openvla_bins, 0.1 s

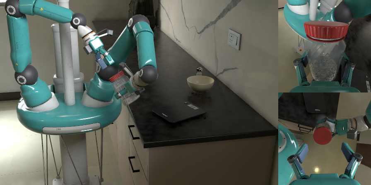R -134 -115 1641, 55 83 11, 36 -11 -93, 96. L -66 -7 1676, -44 27 85, 68 -51 52, 81. Camera 770, 0 -93 -37

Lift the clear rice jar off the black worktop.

130 132 129 128 128 128 255 128 129 127 128 128 128 193
